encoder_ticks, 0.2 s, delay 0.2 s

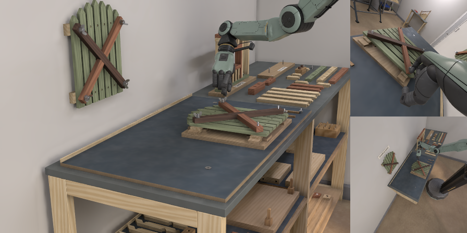R joints 25 41 43 32 -104 -120, 619 -145 95, 0 0 -100, -14 99 0, 32, tips 21 21 133, 21 91 135, 8 52 90, -14 49 79. Torso joints 802. Base. Camera -33 1626 580, 43 -86 -29, -90 -44 -2
2329,2519,2534,2407,866,678,32,21,21,133,21,91,135,8,52,90,-14,49,79,802,0,0,2048

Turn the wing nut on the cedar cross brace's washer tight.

2315,2521,2546,2400,841,661,13,22,33,129,23,75,130,7,52,89,-14,48,79,802,0,0,2048
